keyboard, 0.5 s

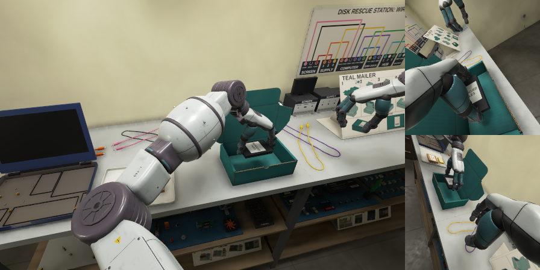R 520 379 574, 0 100 0, -80 0 60, 44, tips 21 26 153, 30 90 154, 6 90 154. L 191 476 576, 0 100 -1, -96 -1 -29, 107, tips 20 4 153, 30 -123 155, 6 -124 155. Base. Camera 586, -1 58 81, 100 2 0

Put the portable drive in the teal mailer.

R> x1 L> d11 f73 w2 e1 x15 thumb 1 -1 -1
